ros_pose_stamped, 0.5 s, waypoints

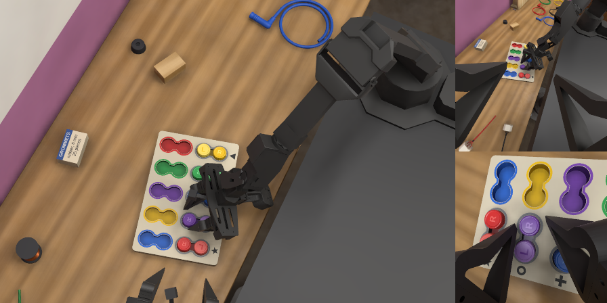R 332 -32 764, 44 34 -83, 62 -78 1, 41. L 256 145 1045, 23 -78 -58, -97 -22 -9, 66. Camera 117 366 2234, 13 -35 -93, -90 -43 3
right_pose: {position: {x: 0.3323, y: -0.0318, z: 0.7638}, orientation: {x: -0.903, y: -0.315, z: -0.277, w: 0.091}}
right_gripper: {position: 0.0413}
left_pose: {position: {x: 0.2559, y: 0.1454, z: 1.0454}, orientation: {x: 0.682, y: -0.572, z: 0.379, w: 0.255}}
left_gripper: {position: 0.0660}

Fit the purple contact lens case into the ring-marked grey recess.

right_pose: {position: {x: 0.3295, y: -0.0362, z: 0.7831}, orientation: {x: -0.904, y: -0.314, z: -0.277, w: 0.088}}
right_gripper: {position: 0.0414}
left_pose: {position: {x: 0.2556, y: 0.1456, z: 1.0448}, orientation: {x: 0.682, y: -0.570, z: 0.379, w: 0.256}}
